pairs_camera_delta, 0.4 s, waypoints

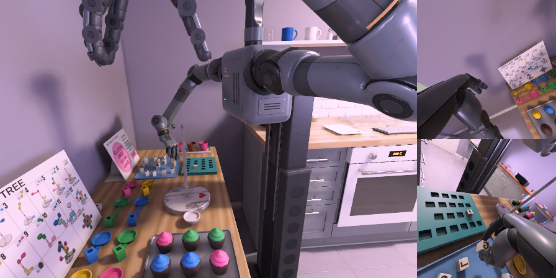R -199 105 1205, 3 95 31, 62 23 -75, 5, tips 15 31 123, 25 61 124, 6 44 67, -13 41 59. L -64 -107 261, 3 95 31, 97 -10 21, 96, tips 17 13 122, 29 -106 123, 6 -107 125, -18 -107 121. Base. Camera 549, -3 -95 -31

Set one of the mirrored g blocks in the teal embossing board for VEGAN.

R: position x=+35 y=-3 z=+3 rotation rx=+0.7 ry=+30.2 rz=+9.5 grip=-5 thumb thumb_x=+2 thumb_y=+10 thumb_z=-2 index index_x=-1 index_y=-11 index_z=-4 middle middle_x=+0 middle_y=+0 middle_z=-3 ring ring_x=+0 ring_y=+1 ring_z=-1 | L: position x=+1 y=+0 z=+0 rotation rx=+0.0 ry=+0.0 rz=+0.1
